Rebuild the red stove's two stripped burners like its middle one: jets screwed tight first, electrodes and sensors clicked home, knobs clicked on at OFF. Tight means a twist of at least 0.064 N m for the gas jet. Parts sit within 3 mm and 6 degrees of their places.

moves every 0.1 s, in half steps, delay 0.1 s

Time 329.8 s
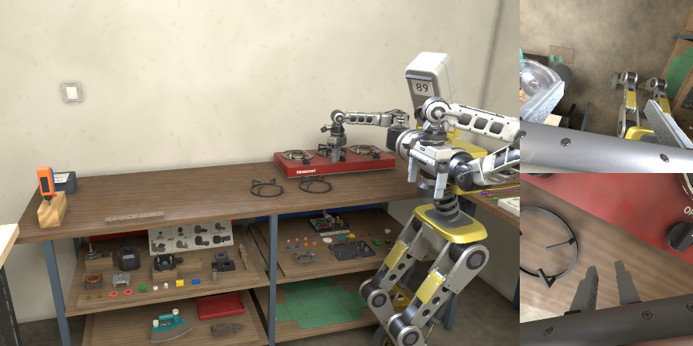C521 R595673746501600500560499580024e668622747 L614614521500600500475500597110e683578509

R452530418e443504512
R454528419e436508512
R459526423e436506509
R465524435499498502500e443502505
R474520450
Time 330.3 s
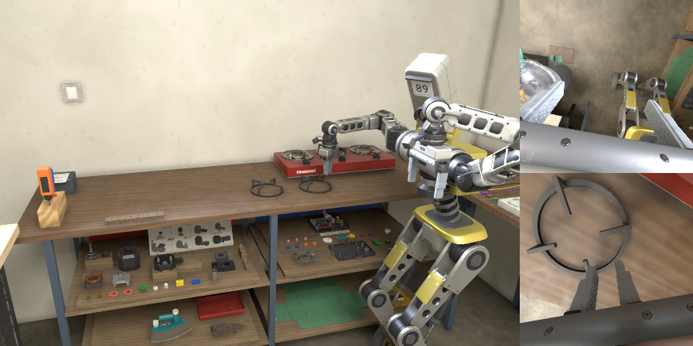C521 R583681725500600500559500581024e652622750 L614614521500600500475500597110e683579509

R484512467
hold
hold
hold
hold
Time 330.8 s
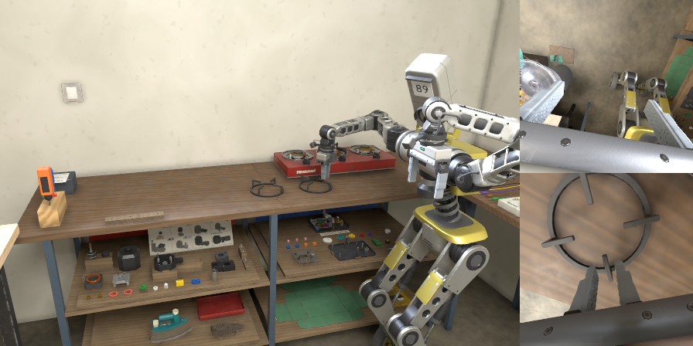C521 R580683719500600500558500581024e645623750 L614614521500600500475500597110e683579509

R500516500
R500532500
R499534502
R499524502
R502514501
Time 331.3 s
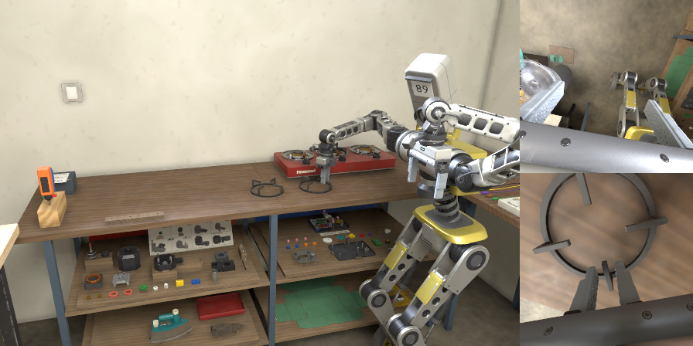C521 R580689719500600500558500581024e644622750 L614614521500600500475500597110e683579509

hold
R500500500
R498498499500498500476
hold
R500500500
